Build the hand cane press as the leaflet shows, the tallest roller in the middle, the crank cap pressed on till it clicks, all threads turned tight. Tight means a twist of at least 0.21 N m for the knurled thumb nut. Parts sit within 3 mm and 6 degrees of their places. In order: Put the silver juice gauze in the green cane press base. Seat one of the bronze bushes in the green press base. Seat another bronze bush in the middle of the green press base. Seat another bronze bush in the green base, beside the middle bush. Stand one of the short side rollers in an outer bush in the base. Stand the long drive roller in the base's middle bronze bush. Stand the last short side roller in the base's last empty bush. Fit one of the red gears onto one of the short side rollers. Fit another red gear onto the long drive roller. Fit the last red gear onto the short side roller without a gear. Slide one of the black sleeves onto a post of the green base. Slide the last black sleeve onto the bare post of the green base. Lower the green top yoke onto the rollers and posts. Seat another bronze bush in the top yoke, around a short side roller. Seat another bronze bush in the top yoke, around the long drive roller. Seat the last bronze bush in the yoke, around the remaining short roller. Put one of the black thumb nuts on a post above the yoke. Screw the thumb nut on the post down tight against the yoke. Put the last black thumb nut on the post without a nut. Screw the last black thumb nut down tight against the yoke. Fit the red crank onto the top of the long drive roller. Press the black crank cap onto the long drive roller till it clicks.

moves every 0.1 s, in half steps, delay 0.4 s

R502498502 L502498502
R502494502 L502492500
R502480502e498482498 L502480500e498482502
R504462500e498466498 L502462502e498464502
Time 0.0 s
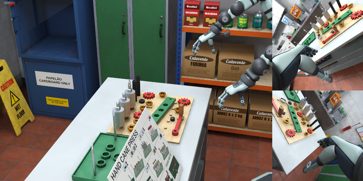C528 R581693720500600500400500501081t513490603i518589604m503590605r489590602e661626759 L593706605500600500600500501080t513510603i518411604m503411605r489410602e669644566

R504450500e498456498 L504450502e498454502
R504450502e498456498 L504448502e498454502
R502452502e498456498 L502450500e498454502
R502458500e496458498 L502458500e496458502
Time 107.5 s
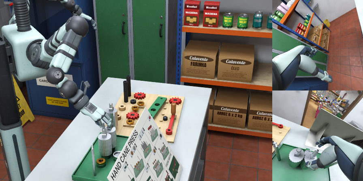C528 R458706578522594527580498440064t513501604i520578605m505578605r492534555e434620621 L419690815499600500413500450080t513510603i518411604m503411605r489410602e333628812

R506508590480422497500e499488519
R506506590482422496500
R507506587482424496500
R506508586480424497500e518494545
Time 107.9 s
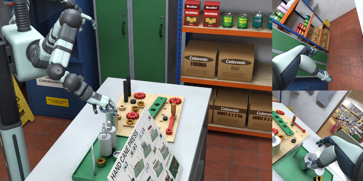C528 R459703595510597524599492489066t513500604i520579605m505579605r492534556e428614623 L419690815499600500413500450080t513510603i518411604m503411605r489410602e333628812

R505512584482426496500e511490544
R501518572485436497500
R500524555487452498500
R499516528495474498500
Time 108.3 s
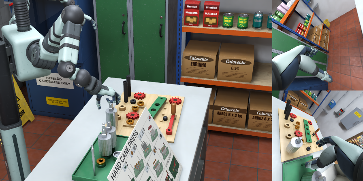C528 R461705613502599513589493545066t513500604i520579605m505579605r492534556e431612629 L419690815499600500413500450080t513510603i518411604m503411605r489410602e333628812

hold
hold
hold
hold
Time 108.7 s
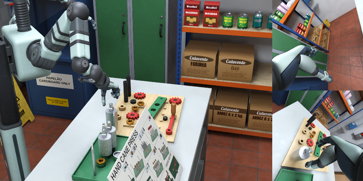C528 R462709628500600501559499581066t513500604i520579605m505579605r492534556e435612638 L419690815499600500413500450080t513510603i518411604m503411605r489410602e333628812

R500524504498500501500
R502550508
R501564506497502499500
R500564500
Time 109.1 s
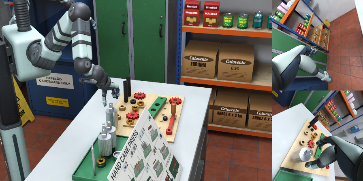C528 R462710629500600501556499583066t513500604i520579605m505579605r492534556e435612639 L419690815499600500413500450080t513510603i518411604m503411605r489410602e333628812

R497556499500500500500
R497542499
R497522499
hold
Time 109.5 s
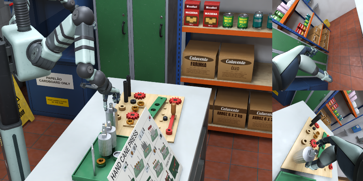C528 R463719630500600499556501583066t513500604i520579605m505579605r492534556e440617637 L419690815499600500413499450080t513510603i518411604m503411605r489410602e333628812

hold
Rt500504500i500499500m500498500
Rt500507500i500496500m500495500
Rm500495500
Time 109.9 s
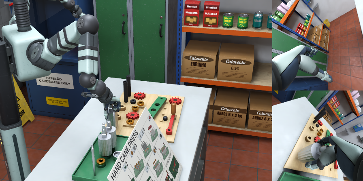C528 R463728630500600500556500583066t513500604i520579605m505579605r492534556e443624633 L419690815499600500413500450080t513510603i518411604m503411605r489410602e333628812

Rt500507500i500496500m500495500
Rt500506500i500496500m500495500
Rt500501500i500495500m500495500
Rm500495500
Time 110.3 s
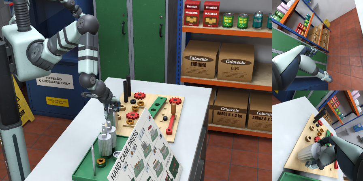C528 R463728630500600499556501583062t513503604i520577605m505577605r492534556e443624633 L419690815499600500413500450080t513510603i518411604m503411605r489410602e333628812

Ri500495500m500495500
Ri500495500m500501500
Ri500499500m500501500
Rt501519498i499493499m500492498r500500499
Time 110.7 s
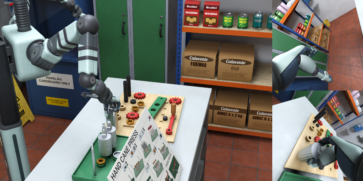C528 R463728630500600499556501583051t513508604i520572605m505571605r492534556e443624633 L419690815499600500413500450080t513510603i518411604m503411605r489410602e333628812

Rt502536492i499485498m500483496r500500497
Rt504547484i498477495m500477493
Ri498477495
R498496501t505546482i498475494m499476492r500500498
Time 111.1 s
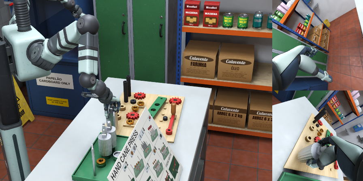C528 R463728630500600499556501583051t513506604i520569605m505570605r492534556e443624633 L419690815499600500413499450080t513510603i518411604m503411605r489410602e333628812

R496494502r500500498
R496492502r500500498
R498488501
R498484501r500500498
R496480502
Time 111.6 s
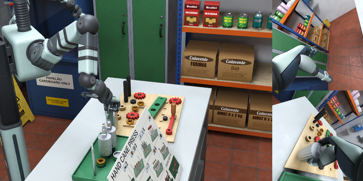C528 R463728630500600499556501583045t512510604i520569605m505568605r492534552e443623633 L419690815499600500413500450080t513510603i518411604m503411605r489410602e333628812

R496476502
Rr500501498
R497484504
R496480502
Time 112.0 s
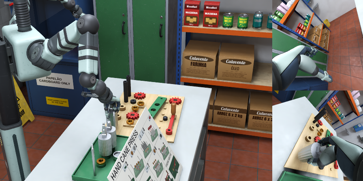C528 R463728630499600499556501583045t512510605i521569605m504568605r492534550e443623633 L420690815499600500413499450080t513510603i518411604m503411605r489410602e333628812

R496480502
Rr500501499
R496488502
R496478502
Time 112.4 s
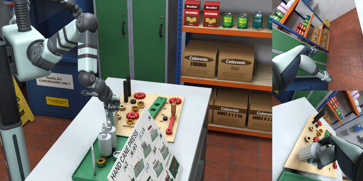C528 R463726630500600499556501583045t512510605i521569605m504568605r492535548e442622634 L419690815499600500413499450080t513510603i518411604m503411605r489410602e333628812

R496466502
R496456502
R495450503
R494446501
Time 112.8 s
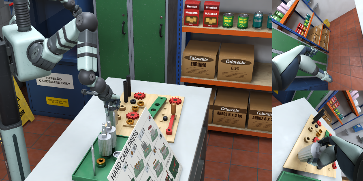C528 R463725630500600499556501583045t512510605i521569605m504568605r492536547e442621634 L420690815499600500413499450080t513510603i518411604m503411605r489410602e333628812

R496444500
R496442500
R496440502
R495442498500502500500
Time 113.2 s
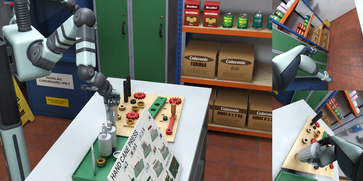C528 R463718630500600499556501583045t512510605i521569605m504568605r492536547e439617637 L420690815499600500413499450080t513510603i518411604m503411605r489410602e333628812

R494442494500504500500
R493442488500510500500
R493442479499514498500
R492442468499520498500
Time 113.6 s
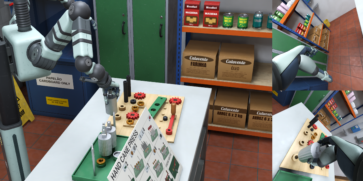C528 R463708630500600499556501583045t512510605i521569605m504568605r492536547e434611641 L420690815499600500413499450080t513510603i518411604m503411605r489410602e333628812

R491444459500528500500
R490448453500532500500
R490454448500536500500e480490497
R488458445500538500500i497474494m501476492r500501500e485492497
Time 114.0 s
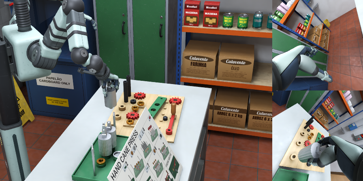C528 R462698627500600499561501579045t512510605i521569605m504568605r492536547e427605643 L420690815499600500413499450080t513510603i518411604m503411605r489410602e333628812

R488464445498538501500e481492495
R489466447498536501500e480492493
R489470447500538500500e496498497
R489472447499538498500e509504500
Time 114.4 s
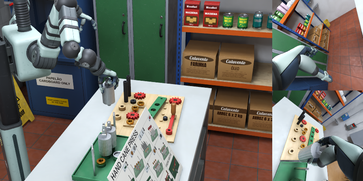C528 R461689617500600500578500563045t512510605i521569605m504568605r492536547e421602642 L419690815499600500413499450080t513510603i518411604m503411605r489410602e333628812

R488474445497538499500e504504498
R488474445498538501500e495500496
R488476445500538500500e504504495
R489476447500536500500e516510496
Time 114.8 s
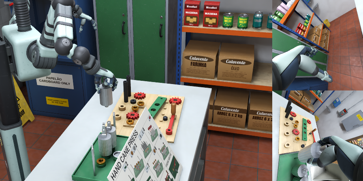C528 R460684605499600500592501539045t512510605i520568605m506568605r492537547e419601641 L420690815499600500413500450080t513510603i518411604m503411605r489410602e333628812

R489478447498536501500e514508497
R489480447498538501500
R486484446499538498500e512508493
R486486446499538498500t506546482e525516491
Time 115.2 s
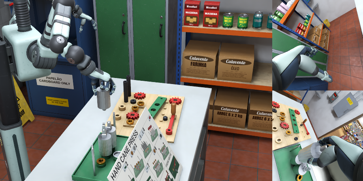C528 R458681593499600500599501512045t512510605i520568605m506568605r492537547e420602640 L420690815499600500413499450080t513510603i518411604m503411605r489410602e333628812

R488490445498538501500e523516492
R491496446498538501500e515512490
R489504447500538500500e513512486
R488514449500534500500e515516482
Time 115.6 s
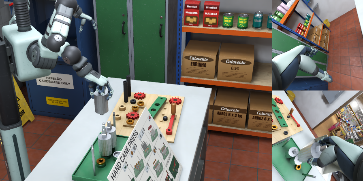C528 R457679581499600500599501484045t512510605i520568605m506568605r492537547e423604638 L420690815499600500413499450080t513510603i518411604m503411605r489410602e333628812

R487524455498532501500e517520481
R490532465497526499500e518520483
R492534477497518499500e515520482
R494536489500510500500e514518483
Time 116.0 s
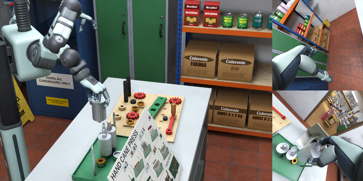C528 R455681569498600500591502457045t514510605i520568605m506567605r492537547e427607636 L420690815499600500413499450080t513510603i518411604m503411605r489410602e333628812

R495534496500506500500e514518483
R496534500e512518484
R495536503e509518484
R496536505e509518484
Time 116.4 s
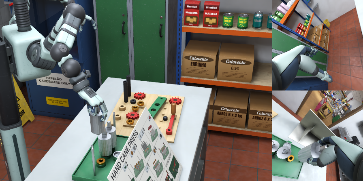C528 R454689560498600500581501441045t514510605i520568605m506567605r492537547e431611631 L420690814499600500413500450080t513510603i518411604m503411605r489410602e333628812

R496534505e508518482
R495534503e508518482
R495536503e507520480
R495534503e505520481
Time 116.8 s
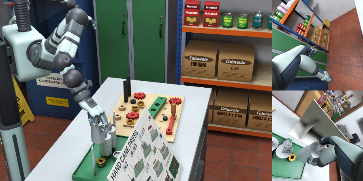C528 R454700559498600500579502439045t514510605i520568605m506567605r492537547e433616628 L420690815499600500413499450080t513510603i518411604m503411605r489410602e333628812

R496530502e506520483
R497524504e504516486
R497516504
R496502505
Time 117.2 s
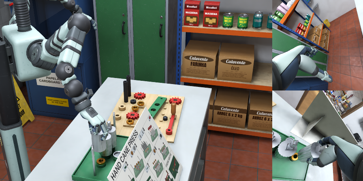C528 R454710559498600500579502439045t514510605i520568605m506567605r492537547e435620624 L420690815499600500413500450080t513510603i518411604m503411605r489410602e333628812

hold
hold
hold
hold
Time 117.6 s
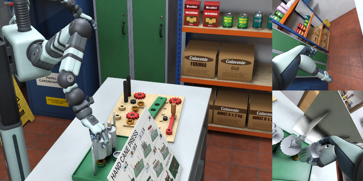C528 R454718559498600500579502439045t514510605i520568605m506567605r492537547e437624621 L420690815499600500413499450080t513510603i518411604m503411605r489410602e333628812

Rt503546481
hold
hold
hold
R495490507501496497500
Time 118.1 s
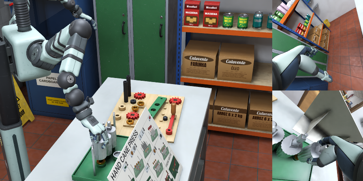C528 R454718559498600500579502439045t514510605i520568605m506567605r492537547e437624620 L420690815499600500413500450080t513510603i518411604m503411605r489410602e333628812

R496492509502494495500
R496494509
R497494506
R497496506
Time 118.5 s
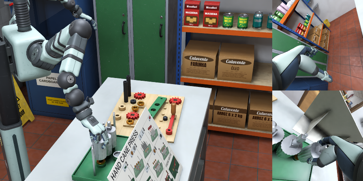C528 R454718560498600500579502439045t514510605i520568605m506567605r492537547e437624620 L420690815499600500413499450080t513510603i518411604m503411605r489410602e333628812

R497496506
R496498505
R495502503
R495506503
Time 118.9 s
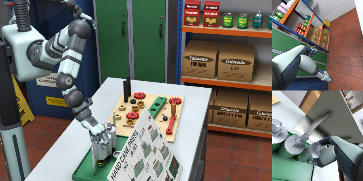C528 R454719561500600501581501441045t514510605i520568605m506567605r492537547e436624619 L420690815499600500413500450080t513510603i518411604m503411605r489410602e333628812

R496506502
R496506502
R496504502
hold
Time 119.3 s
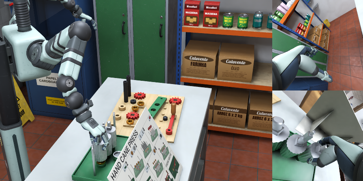C528 R453722561500600501581501441045t514510605i520568605m506567605r492537547e436625618 L420690815499600500413499450080t513510603i518411604m503411605r489410602e333628812

R496490502
hold
hold
hold
